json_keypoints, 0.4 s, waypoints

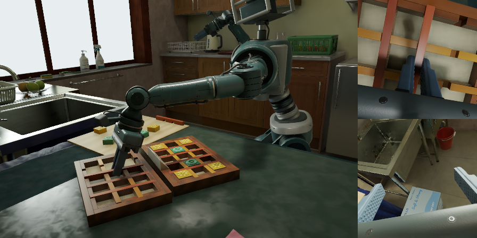R 400 -320 351, 84 16 -51, 12 -99 -11, 110. L 376 731 35, 28 25 -93, 67 -74 0, 11. Base. Camera -9 1340 391, 30 -91 -30, -95 -30 -4
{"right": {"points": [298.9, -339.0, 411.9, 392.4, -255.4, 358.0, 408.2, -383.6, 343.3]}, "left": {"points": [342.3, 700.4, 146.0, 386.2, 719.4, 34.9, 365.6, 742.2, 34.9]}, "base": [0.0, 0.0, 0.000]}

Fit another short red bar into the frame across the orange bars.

{"right": {"points": [300.1, -336.9, 412.6, 393.5, -253.4, 358.4, 409.3, -381.6, 344.0]}, "left": {"points": [343.8, 701.9, 131.1, 381.7, 722.5, 18.7, 368.3, 737.4, 18.7]}, "base": [-0.1, -0.1, 0.000]}
